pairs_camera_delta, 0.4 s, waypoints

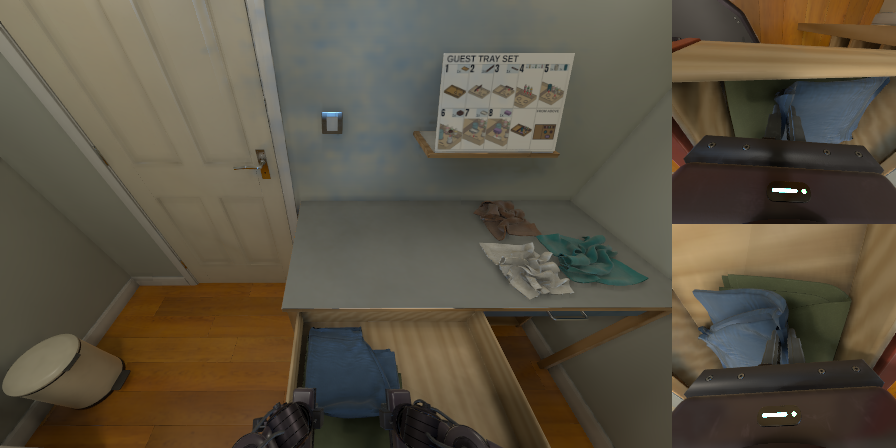R 135 504 604, -16 51 84, -1 85 -52, 9. L -61 503 605, 16 52 84, 1 -85 52, 7. Base. Head 0 43. Camera 1515, 0 -73 -68

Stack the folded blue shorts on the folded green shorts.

R: position x=+1 y=+21 z=-14 rotation rx=-6.5 ry=+0.0 rz=+0.1 grip=-4 | L: position x=+1 y=+21 z=-14 rotation rx=-6.6 ry=+0.0 rz=+0.0 grip=-3 | base forward=+0 left=+0 turn_left=+0.0
